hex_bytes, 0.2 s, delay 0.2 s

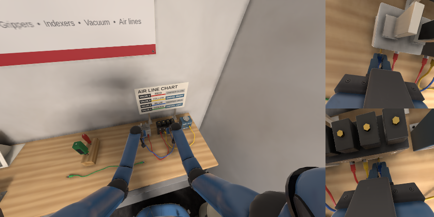R 64 808 548, -12 88 45, 97 1 23, 14. L -168 809 492, 4 93 35, 96 -13 24, 14. Base. Camera 1747, 0 69 72, 100 0 0

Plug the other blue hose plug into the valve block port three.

84F8028228028137F8FFF8707FD812817814809FFE7FA8007FF
